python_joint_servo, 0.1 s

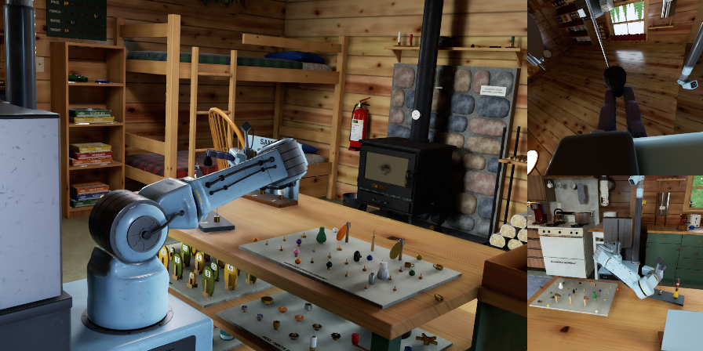R joints 3 76 66 62 -9 121 36, 510 351 190, -85 50 16, -50 -86 0, 11. Torso joints 464. Base. Camera -427 -871 432, 67 72 -19, 74 -67 6
arm.servo_j([0.044, 1.322, 1.150, 1.091, -0.162, 2.108, 0.629])
arm.gripper.move(0.011)
torso.move(0.464)
base.move(0.000, 0.000, 0.000)

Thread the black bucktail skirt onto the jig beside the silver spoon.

arm.servo_j([0.037, 1.331, 1.147, 1.079, -0.167, 2.112, 0.624])
arm.gripper.move(0.009)
